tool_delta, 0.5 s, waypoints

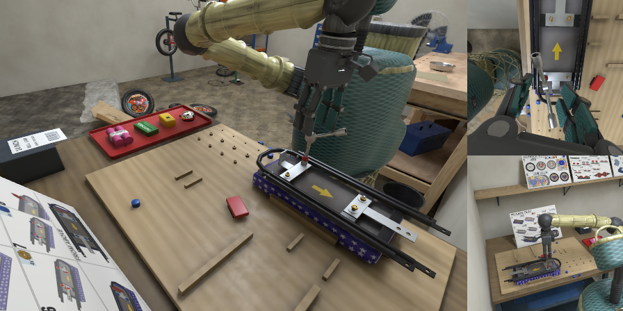R 189 229 481, -1 100 0, -89 0 -46, 54. Camera 415, 3 56 83, 100 -5 0

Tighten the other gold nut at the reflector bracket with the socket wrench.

R500501532500500500500
